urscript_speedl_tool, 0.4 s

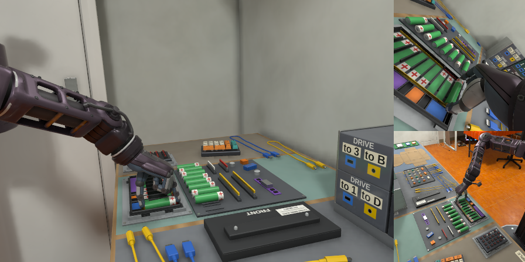R -93 267 552, 0 100 0, 97 0 26, 41, tips 13 5 105, 12 78 107, 5 38 53, -8 35 47, -18 35 43. Base. Camera 290, -1 22 98, 100 5 0

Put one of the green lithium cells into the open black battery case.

speedl(in_tool([-0.001, 0.011, -0.028, 0.00, 0.00, 0.00]), a=5)
rq_move(121)
set_thumb([0.000, -0.016, 0.000])
set_index([-0.002, 0.015, -0.003])
set_middle([0.000, 0.000, 0.000])
set_ring([0.000, 0.000, 0.000])
set_little([0.000, 0.000, 0.000])
set_base([0.000, 0.000, 0.000])
